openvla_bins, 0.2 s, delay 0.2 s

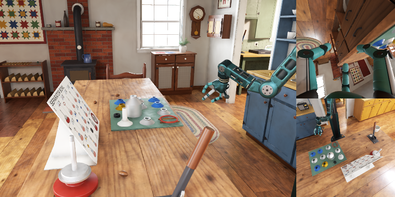R 376 -13 1505, -53 58 62, -82 -52 -23, 73, tips 0 -51 153, 36 21 153, -36 21 153. Base. Camera 525, 0 -95 -31

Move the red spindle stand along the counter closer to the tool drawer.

105 127 110 126 127 157 78 128 134 128 128 127 128 128 128 128 128 128 128
